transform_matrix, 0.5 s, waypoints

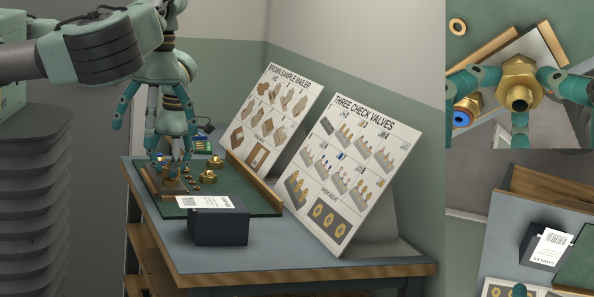R 403 -135 256, 0 0 -100, 0 100 0, 142, tips 0 -82 147, 71 41 147, -71 41 147. L 422 253 72, 0 0 -100, 21 -98 0, 36, tips 0 26 146, 22 -13 146, -22 -12 146. Base. Camera 502 -1451 572, 2 97 -25, 100 0 7
right matrix: -1.000 0.003 -0.003 0.403 0.003 1.000 0.000 -0.135 0.003 0.000 -1.000 0.256; gripper: 0.142; thumb: 0.000 -0.082 0.147; index: 0.071 0.041 0.147; middle: -0.071 0.041 0.147
left matrix: 0.977 0.212 -0.001 0.422 0.212 -0.977 0.000 0.253 -0.001 0.000 -1.000 0.072; gripper: 0.036; thumb: 0.000 0.026 0.146; index: 0.022 -0.013 0.146; middle: -0.022 -0.012 0.146
base: 0.000 0.000 0.000

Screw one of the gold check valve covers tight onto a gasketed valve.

right matrix: -1.000 0.003 -0.002 0.403 0.003 1.000 0.000 -0.135 0.002 0.000 -1.000 0.256
left matrix: 0.402 -0.916 -0.001 0.422 -0.916 -0.402 0.001 0.253 -0.001 0.001 -1.000 0.072; gripper: 0.021; thumb: 0.000 0.014 0.141; index: 0.007 -0.003 0.139; middle: -0.006 -0.004 0.139
